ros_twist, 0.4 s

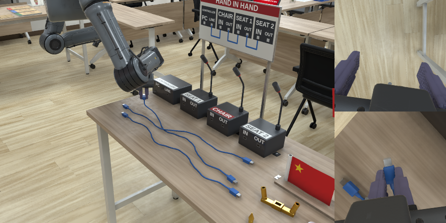R 288 -37 55, 11 32 -94, 95 -32 0, 16. L 249 350 105, 18 0 -98, 0 -100 0, 94. Camera -133 -1447 740, 32 83 -46, 93 -36 0

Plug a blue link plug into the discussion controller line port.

right_twist: {linear: {x: 0.049, y: -0.032, z: 0.014}, angular: {x: -0.01, y: 0.01, z: -0.87}}
right_gripper: {position: 0.000}
left_twist: {linear: {x: 0.000, y: 0.000, z: 0.000}, angular: {x: 0.00, y: 0.00, z: 0.00}}
left_gripper: {position: 0.094}
